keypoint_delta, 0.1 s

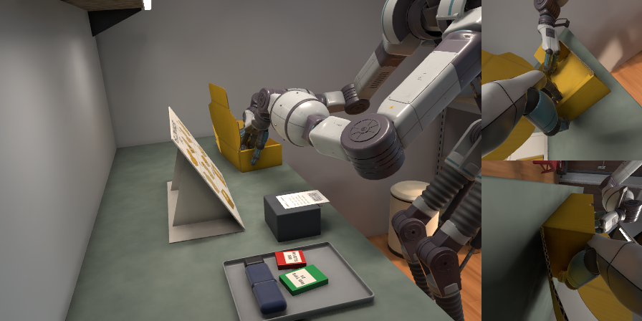R -83 449 1527, -84 46 -27, 31 1 -95, 0, tips 18 48 152, 35 65 154, 6 65 153. L 3 444 1314, -28 95 -10, 34 1 -94, 32, tips 22 -33 152, 29 -85 154, 6 -86 153. Base. Camera 489, -2 32 95, 100 8 0

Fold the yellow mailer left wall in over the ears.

R503517501495487496495487496t508531486i493480490m501492496 L510514501469488503478488478t501490498i500506499m500503500 B500500500
